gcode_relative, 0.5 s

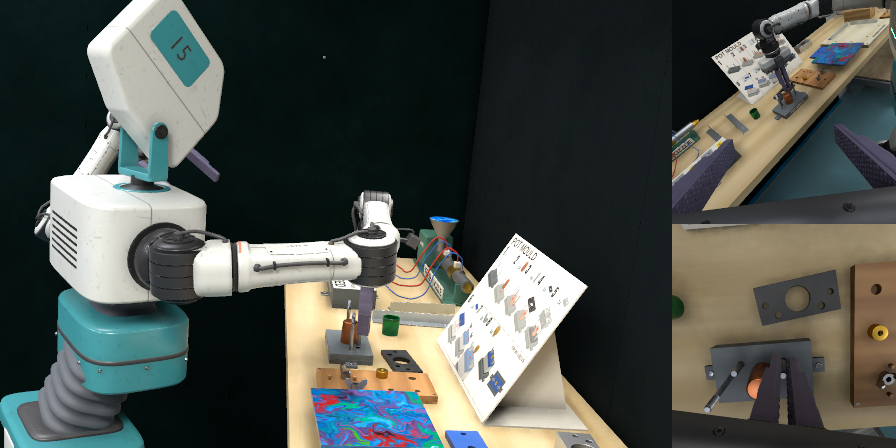R 520 -101 967, 0 0 -100, -67 -75 0, 8. L 314 341 1199, 42 -77 -48, -91 -35 -22, 128. Base. Camera -412 -1364 1493, 54 82 -19, 84 -54 8

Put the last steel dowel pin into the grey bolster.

T1 G91 G1 X-0.8 Y0.4 Z-27.7 A0.0 B0.0 C0.0 S0.3
